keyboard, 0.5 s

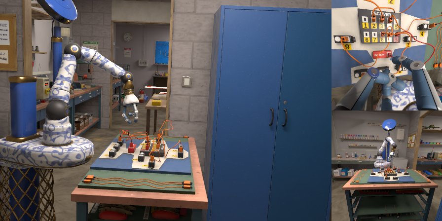R -164 348 1802, 22 94 -25, -54 -9 -83, 33, tips 0 28 103, 20 12 146, -20 12 146. Base. Camera 555, 1 15 99, 100 -4 0

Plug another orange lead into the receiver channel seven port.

> d65 f3 s123 i9 e14 l14 x1
